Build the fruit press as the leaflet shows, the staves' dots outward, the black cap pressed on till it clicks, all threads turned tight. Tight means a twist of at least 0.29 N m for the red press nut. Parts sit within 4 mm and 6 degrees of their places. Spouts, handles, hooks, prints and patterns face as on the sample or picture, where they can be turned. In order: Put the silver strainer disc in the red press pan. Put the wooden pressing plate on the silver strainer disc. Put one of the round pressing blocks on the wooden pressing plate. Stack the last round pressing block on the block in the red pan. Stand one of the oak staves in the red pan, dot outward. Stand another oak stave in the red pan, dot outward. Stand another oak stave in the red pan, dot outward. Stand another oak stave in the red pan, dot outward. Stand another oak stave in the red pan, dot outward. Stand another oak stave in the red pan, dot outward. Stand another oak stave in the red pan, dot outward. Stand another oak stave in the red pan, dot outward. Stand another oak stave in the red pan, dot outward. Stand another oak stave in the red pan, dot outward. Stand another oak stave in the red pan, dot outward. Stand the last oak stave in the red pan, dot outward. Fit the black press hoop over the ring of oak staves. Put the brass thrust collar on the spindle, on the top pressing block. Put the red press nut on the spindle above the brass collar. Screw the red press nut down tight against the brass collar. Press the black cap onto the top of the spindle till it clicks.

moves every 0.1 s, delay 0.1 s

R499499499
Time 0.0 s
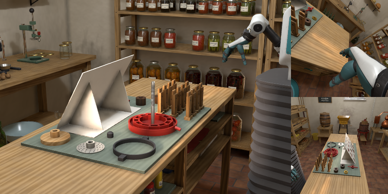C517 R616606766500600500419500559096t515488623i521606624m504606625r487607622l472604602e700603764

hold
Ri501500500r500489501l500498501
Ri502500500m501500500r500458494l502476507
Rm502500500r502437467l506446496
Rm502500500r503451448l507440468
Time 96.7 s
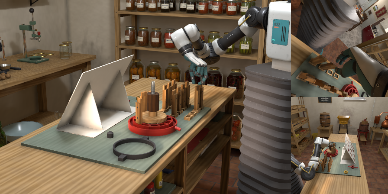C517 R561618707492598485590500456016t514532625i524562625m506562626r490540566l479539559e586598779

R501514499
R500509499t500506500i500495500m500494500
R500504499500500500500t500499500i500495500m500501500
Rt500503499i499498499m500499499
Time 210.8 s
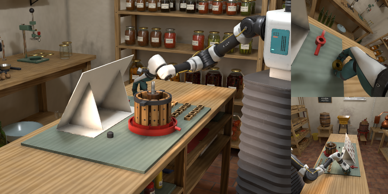C517 R493652756499600501431499572034t515523624i523572625m506572625r490541563l479539557e583606779

R500493499i499493499r500500497l500500498
R501486495501498500500r500500497l500500498
R502479490501496500500
R503471480500493500500r500501497l500501498
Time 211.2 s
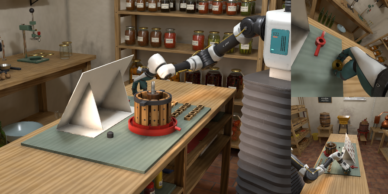C517 R493650756499600501430499572034t515523624i524572625m506572625r490541559l479540554e582605779

R504467470500491500500
R505467460500489500500
R505469452500487500500r499501499l500501499
R505471448500487500500
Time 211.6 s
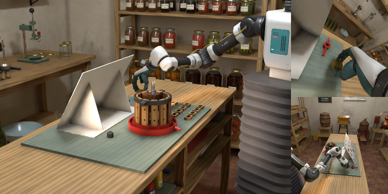C517 R495638746499600501422498563034t515523624i523572625m506572625r491541557l479541552e579605776

R505471446500487500500
R505472446500487500500
R505472446500487500500
R505472446500488500500
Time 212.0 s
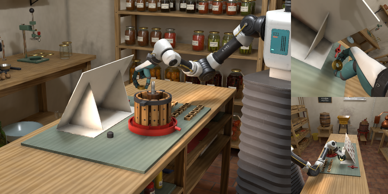C517 R496627725499600501412498548034t515523624i523572625m506572625r490542556l478542551e577616755

R505472446500488500500
R505472447500487500500
R506472447500487500500
R507471448500488500500
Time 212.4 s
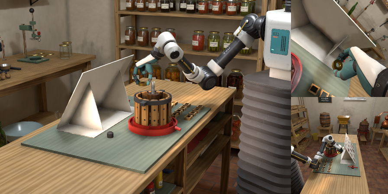C517 R498617703499600501405498532034t515523624i523572625m506572625r490542556l478542551e575619728

R507471448499488500500
R508470448499487500500
R510471449500488500500
R513473449500488500500
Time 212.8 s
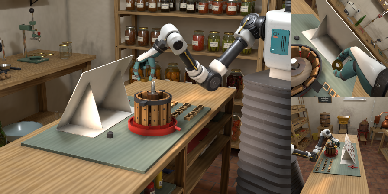C517 R500606682499600500401499516034t515523624i523572625m506572625r490542556l478542551e575613705

R514477449499488501500
R514483453499489501500
R513489460500491500500
R511494471500494500500
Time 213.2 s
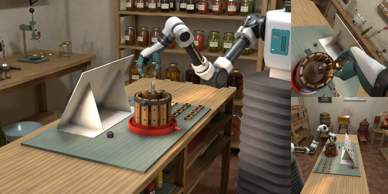C517 R505597662498600500400498499034t515523624i523572625m506572625r490542556l478542551e579606688

R507497482500496500500
R504499492
hold
R502499500
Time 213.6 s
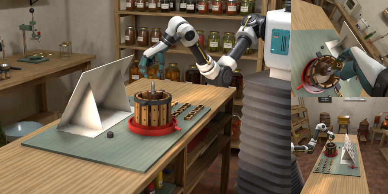C517 R507596654499600500400499493034t515523624i523572625m506572625r490542556l478542551e582604682

hold
hold
R502499500
R503501500
R504504501
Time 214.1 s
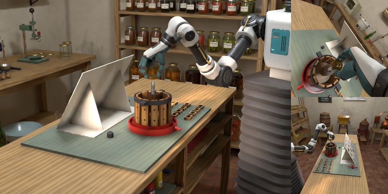C517 R508597654499600500400499493034t515523624i523572625m506572625r490542556l478542551e582604682

R505506501
R504508501
R503508501
R502510500
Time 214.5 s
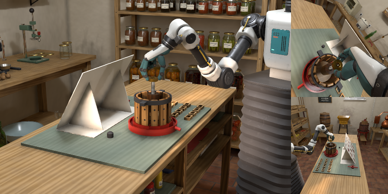C517 R509600654499600500400499493034t515523624i523572625m506572625r490542556l478542551e584606683

R501510500t500514497m500495499r500501499
R502512500
R502512500
R502512500
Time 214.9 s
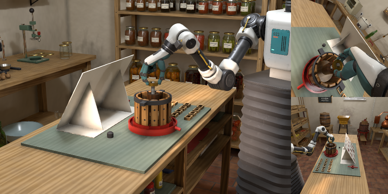C517 R509605654499600500400499493034t514523624i523572625m506572625r490543556l478542551e586609684

R501512499
R502512500
R501510500
R502507500
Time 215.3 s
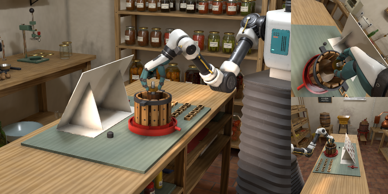C517 R509610654499600500400499493034t514524624i524572625m506572625r490543556l478542551e588612686

R501504500t501510498i500494499m500495499
R502502500t500503500i500498500m500498500
Rt500499500i500501500m500501500
Rt500497500i499503500m500503500
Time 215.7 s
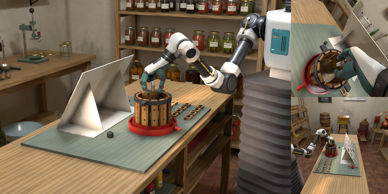C517 R509613654499600500400499493035t514523624i524572626m506572625r490543556l478542551e589613687

Rt500495500i500505500m500505500
R501499499t501492500i500507500m500507500r500498504l501498502
Ri500505500m500505500r500499504l501497503
Ri500502500m500502500r500498507l500498505
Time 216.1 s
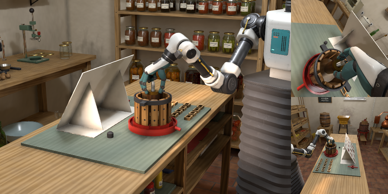C517 R509614654499600500400499493046t514517624i524578626m506578625r490542557l478541552e589613687

Rt500499500
R502495500r500500504l500500502
R502491500r500500502l501500502
R501480501r500500502
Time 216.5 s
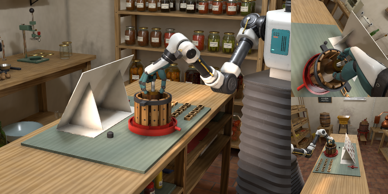C517 R509613654499600500400499493052t515514624i524580626m507580625r490540563l478539557e589613687

R500466502r500500502l501500502
R495456508499499501500t500504500i500498500m500498500r500500501
R488454517499497501500t501509499i500496499m500496499r500500499l500501500
R479459529499496501500t500504500i500498500m500498500r500499500l500500501
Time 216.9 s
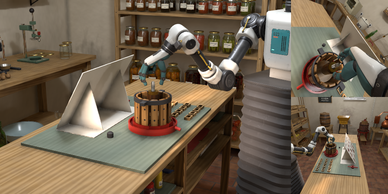C517 R508602655498600500400498492050t515514624i524579626m506579625r490540566l479539559e584608685

R472465538498495501500t500498500i500501500m500501500r500500501
R469471542498495500500i500501500r500500501
R468473544498495500500m500501500
R469476545498496500500
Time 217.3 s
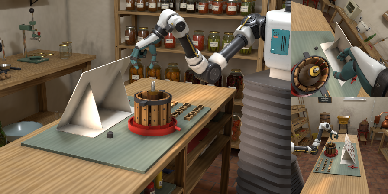C517 R497589669498600497401497486047t515517624i524578625m507578625r490540566l479539560e569601696

R469477546498496500500t500499500
R468480546498495499500
R468483547498495498500
R468490548498495497500
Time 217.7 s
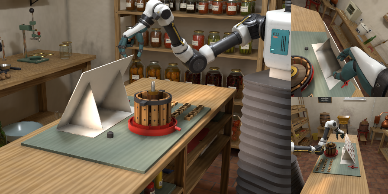C517 R484580687499600495402498480048t515515624i524578625m507578625r490540566l479539560e556592714

R468498549498496497500
R471508548498496498500
R475519547498496499500
R481528545498496499500
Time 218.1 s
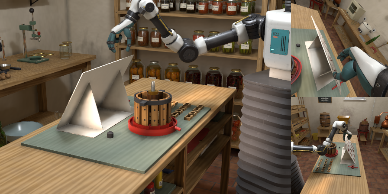C517 R471580706504600492404502474048t515515624i524578625m507578625r490540566l479539560e551583730

R486537542497497500500
R490542539497497500500
R493545537497497500500
R496546535497497500500
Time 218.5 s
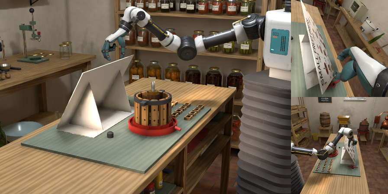C517 R464594723506599489405502469048t515515624i524578625m507578625r490540566l479539560e553585746

R500547533497497501500
R504548531497496501500
R508550529497496500500
R510550526497496500500
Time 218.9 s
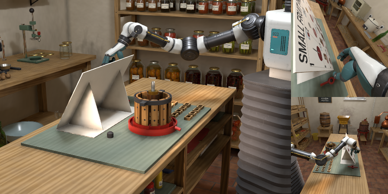C517 R462614736507599485407501464048t515515624i524578625m507578625r490540566l479539560e559588761

R511550523497496500500
R510542518498496500500
R508531511498497500500
R505517505
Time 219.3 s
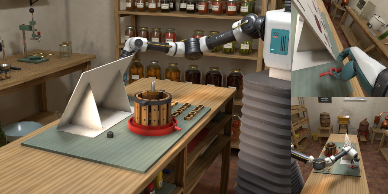C517 R466634746508598482409500459048t515515624i524578625m507578625r490540566l479539560e564590770

hold
R503500499
hold
hold
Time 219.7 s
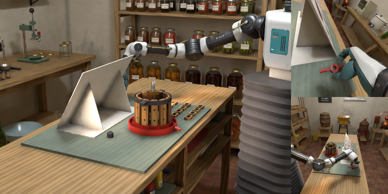C517 R466639747508598481410499457048t515515624i524578625m507578625r490540566l479539560e565591770

R501501500
R501507500500500499500
R502515499
R502520498
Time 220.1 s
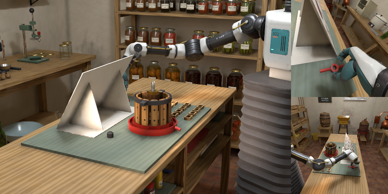C517 R466640747509598481409500458048t515515624i524578625m507578625r490540566l479539560e564592769

R502520499501499500500
R502517499t500506500i500494500m500494500
R502511500t500512500i500488500m500488500
R502506500t500503500i500499500m500499500
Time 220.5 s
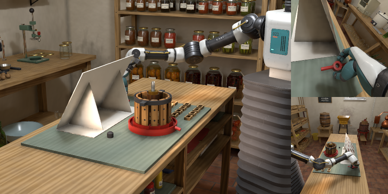C517 R466649747510598481410501457046t515516624i524576625m506577625r490540566l479539560e563594764

R502501500t501512498i499496499m500495498r500500498l500500498
Rt500503500i500496500m500496500r499500500l500501500
Rt500498500i500496500m500496500r500500501l500500501
Rt500504499i500499500m500499500r500500501l500500501
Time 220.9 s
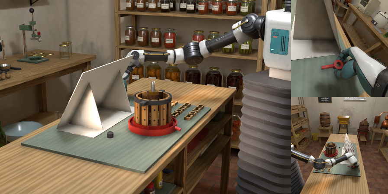C517 R466651747510598481410501457030t515525624i523570625m507570625r490540565l479539559e563595763

Rt501517496i499495499m499496498r500500497l500500498
R503496500t503527491i499491497m499491496l501500497
R502493500t503526491i499489497m499490496r500500497l501501497
R502486500500499500500t503526491i499486496m500487495r500500497l501501497
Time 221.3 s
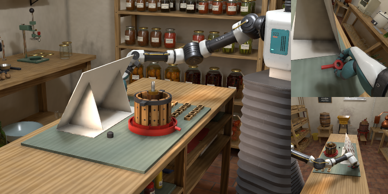C517 R466651747510598481410501457027t515527624i523569625m506569625r490540564l478539558e563595763

R503476501500496500500t502524492i498485496
R505463503500492501500r500500497l500500498
R508450506500487501500r500501497l500500498
R509445508500484500500
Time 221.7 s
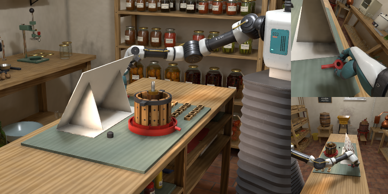C517 R467643748511598482412501452027t515528624i523569625m506569625r490540561l479540555e562592766

R510446509499483500500t502525491r500501497l500501498
R509458507499486500500
R508470506500490500500
R506482502500494499500r500501499l500501499
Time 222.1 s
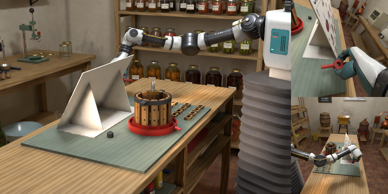C517 R469624751514598484425500434027t515528624i523569625m506569625r490541557l478541552e559582768

hold
hold
hold
hold
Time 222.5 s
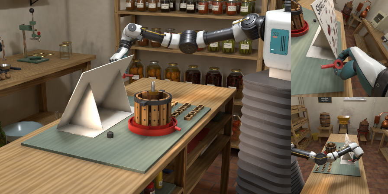C517 R470620752515598485428501430027t515528624i523569625m506569625r490542556l478542551e557580766

hold
hold
hold
R504497499r500501499
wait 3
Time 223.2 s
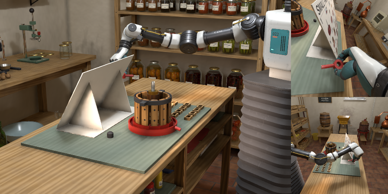C517 R470620752516598485428501430027t515528624i523569625m506569625r490543556l478542551e558580766

R503497500 B501501499
B503505496
B506511491
B510518486
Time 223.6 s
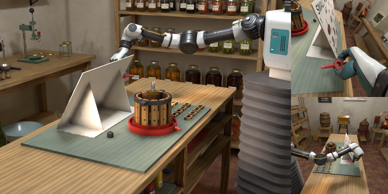C517 R471620752515598485428501431027t515528624i523569625m506569625r490543556l478542551e558580766

B513525482
B517530478
B520535473
B523540469
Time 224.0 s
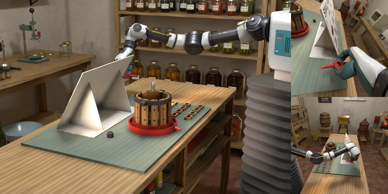C517 R477620750514598484424501435027t515528624i523569625m506569625r490543556l478542551e564580761

B526545465
B529549462
B531553460
B533556457
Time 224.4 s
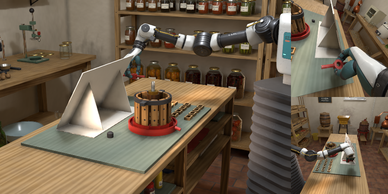C517 R487620748513598482417501444027t515528624i523569625m506569625r490543556l478542551e574580749

B535559454
B536561452
B537562452
B538563451
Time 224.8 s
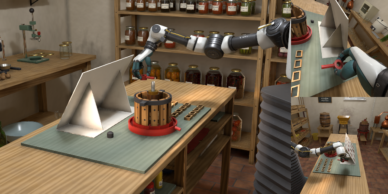C517 R499620742510598481410501455027t515528624i523569625m506569625r490543556l478542551e586580731

B539564450
B538564450
B537563452
B537562452
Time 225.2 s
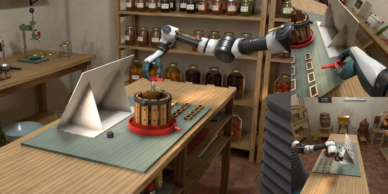C517 R512620734507598480405501469027t515528624i523569625m506569625r490543556l478542551e595580711

B536560453
B534557456
B532554458
B530551460
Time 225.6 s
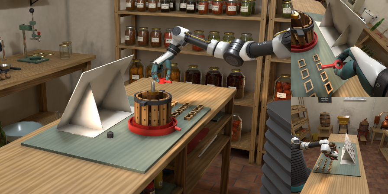C517 R522620725504598479402501482027t515528624i523569625m506569625r490543556l478542551e602580691

B527547464
B525543467
B522538471
B518532475
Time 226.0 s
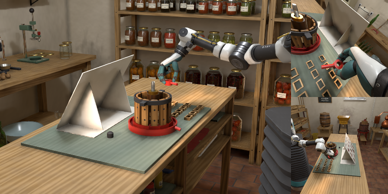C517 R529620717502598479400501493027t515528624i523569625m506569625r490543556l478542551e605580674

B515527479
B512521484
B508515488
B505509493
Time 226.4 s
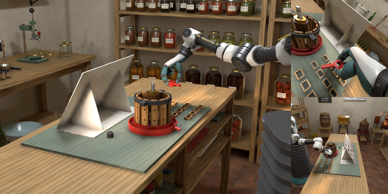C517 R532620713501598479400501498027t515528624i523569625m506569625r490543556l478542551e606580664

hold
hold
hold
hold
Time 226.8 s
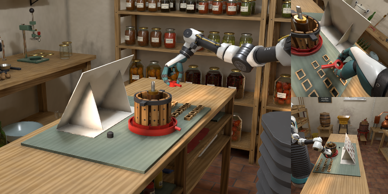C517 R533620712501598478400501499027t515528624i523569625m506569625r490543556l478542551e606580662

hold
R500494492500501500500
R498491487500502500500
R494485478501504500500
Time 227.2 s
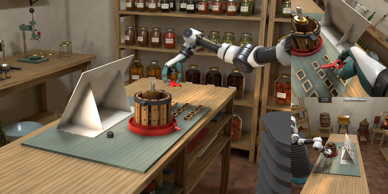C517 R533619711501598478400501500027t515528624i523569625m506569625r490543556l478542551e607580663

R490480468500505500500
R486475458500507501500t502524492
R484472452500508501500
R483471448500508501500
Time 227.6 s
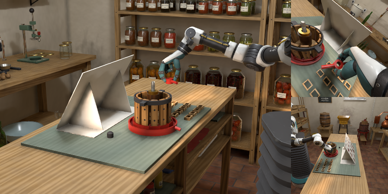C517 R528612698499598479400501508027t515527624i523569625m506569625r490543556l478542551e618580666

R483470448500508500500
R483471448500508500500
R482473448500509500500
R481476448499510501500
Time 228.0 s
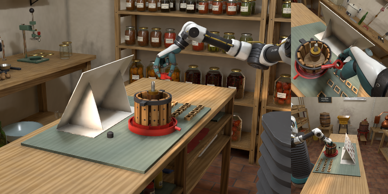C517 R521602678497598480402500519027t515527624i523569625m506569625r490543556l478542551e621579667

R480480449499510501500
R480486454500509500500
R480492461500508500500
R484497473500506500500
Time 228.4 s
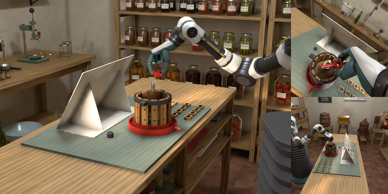C517 R513595659493598480405500532027t515527624i523569625m506569625r490543556l478542551e607594656

R490499483500504500500
R496499492
hold
hold
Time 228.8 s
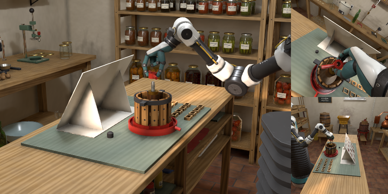C517 R508595653492598481407500536027t515527624i523569625m506569625r490543556l478542551e596601646

hold
hold
R500497499
hold
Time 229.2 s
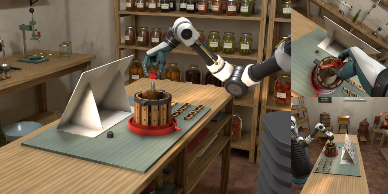C517 R508595654492598480407500536027t515527624i523569625m506569625r490543556l478542551e595601646

hold
R501498499
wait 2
R501499499
R501501500500499500500
R502504501500498500500
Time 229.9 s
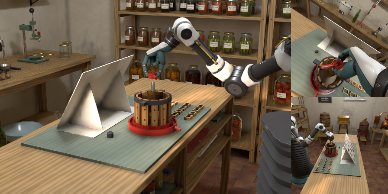C517 R508596654492598480407500536027t515527624i523569625m506569625r490543556l478542551e595601646

R502506501500497500500
R502508500
R502509500
R501510499
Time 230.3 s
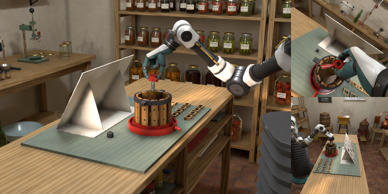C517 R509599655493598480406500533027t515527624i523569625m506569625r490543556l478542551e598601647

R501511499
R501511499
R501510499501499500500
R501506499
